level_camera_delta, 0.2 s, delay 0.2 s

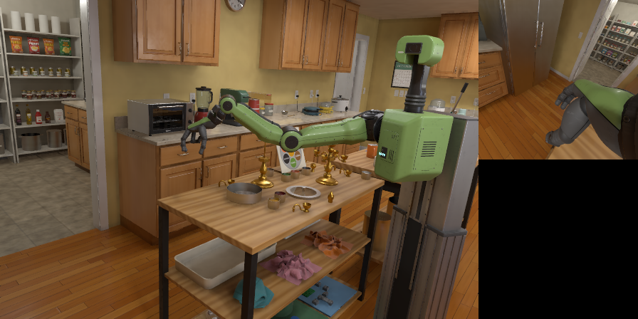R -164 325 1318, -13 95 -28, -91 0 41, 58, tips 15 10 125, 24 83 125, 7 83 125, -10 40 66. Base. Camera 640, 1 26 97, 100 -5 0

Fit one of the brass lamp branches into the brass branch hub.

R510520559500514491501t500499500i500500500m500500500r500500499
